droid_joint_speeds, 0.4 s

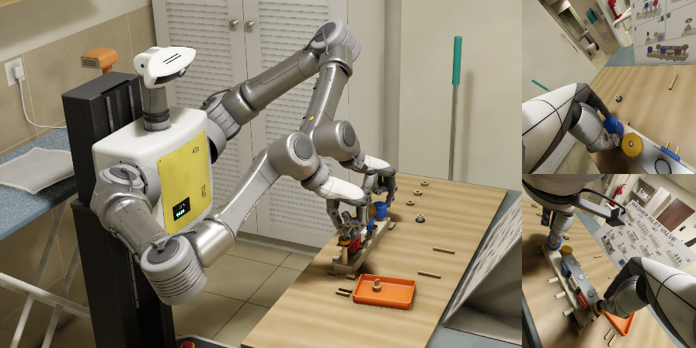R joints 75 55 -47 125 69 -84 54, 605 -93 116, 3 2 -100, 88 48 4, 0, tips 17 41 134, 18 60 135, 6 47 80, -11 43 72. L joints 121 45 -105 118 94 -94 148, 597 121 77, 2 3 -100, -50 -87 -4, 18, tips 15 -27 134, 17 -75 135, 7 -47 80, -11 -44 71. Torso joints 533. Base. Camera 1184 -1477 954, -45 79 -42, 88 47 -6

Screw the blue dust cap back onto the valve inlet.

[0.00, 0.00, 0.00, 0.00, 0.00, 0.00, 0.00, 1.00, 0.000, 0.000, 0.000, 0.000, 0.000, 0.000, 0.000, 0.000, 0.000, 0.000, 0.000, 0.000, -0.03, 0.21, -0.03, 0.29, -0.47, 0.28, -0.50, 1.00, 0.001, -0.029, -0.007, 0.005, 0.033, -0.008, -0.001, 0.001, -0.008, 0.000, 0.000, -0.008, 0.001, 0.000, 0.000, 0.000]
